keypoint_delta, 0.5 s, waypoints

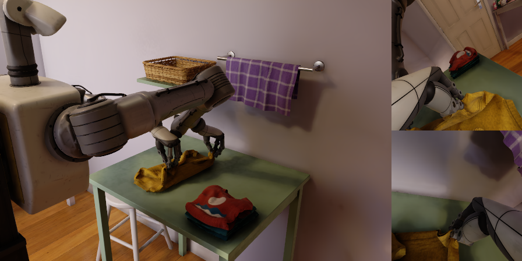R 81 603 1290, 7 99 10, 98 -9 20, 0, tips 18 46 134, 27 55 136, 5 54 137, -11 51 131. L -97 579 1124, 13 99 -10, -79 17 60, 0, tips 17 -41 135, 26 -55 136, 6 -53 135, -11 -52 131. Base. Camera 662, 0 36 93, 100 0 0

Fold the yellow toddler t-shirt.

R480516517503499506503499497t503528487i493481492m500488494r500500500 L467516527505500497505499497t504469485i494519491m500508496r500500500 B500500500
